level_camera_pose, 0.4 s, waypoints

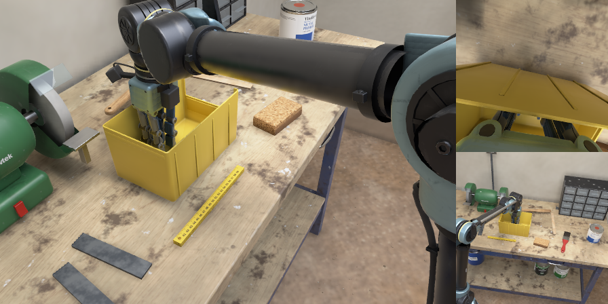R -147 522 660, -5 100 4, 53 -1 85, 23. Camera 552, 0 64 76, 100 1 0
R463631415495600504553499585023

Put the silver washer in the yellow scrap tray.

R469627412497600502553499585020
